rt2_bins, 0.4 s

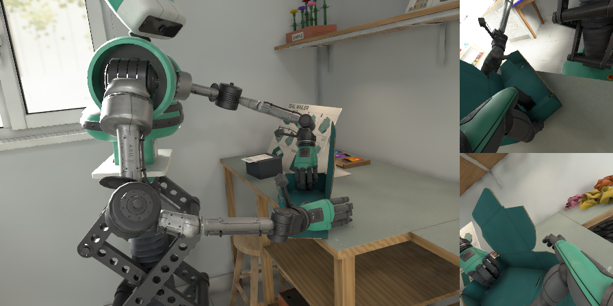R 472 -142 42, 21 93 -31, 98 -19 9, 96, tips 15 -37 106, 21 130 107, 4 131 108, -13 131 104, -31 125 84. L 503 84 23, 6 13 -99, 42 90 14, 3, tips 15 -37 123, 20 -56 124, 6 -55 122, -13 -55 121, -28 -56 109. Base. Camera 180 -1002 422, 7 97 -23, 99 -9 -9

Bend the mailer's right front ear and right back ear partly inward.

0 133 151 127 128 128 128 0 128 128 128 128 128 128 128 128 128 128 128 128 128 128 128 128 128 128 128 128 128 255 128 128 128 128 128 128 129 126 130 128 128 128 128 128 128 128 128 128
